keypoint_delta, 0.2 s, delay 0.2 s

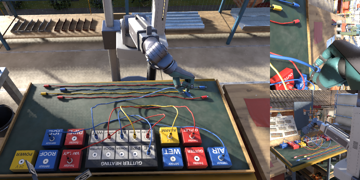R 217 655 519, 17 74 -65, 92 11 37, 0, tips 13 45 120, 17 59 121, 7 33 71, -8 28 64, -17 31 56. Base. Camera 849, 0 77 64, 100 0 0

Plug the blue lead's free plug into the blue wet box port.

R517484431429527542431529528t508532480i504473488m500500499r501500500l501500501 B500500500
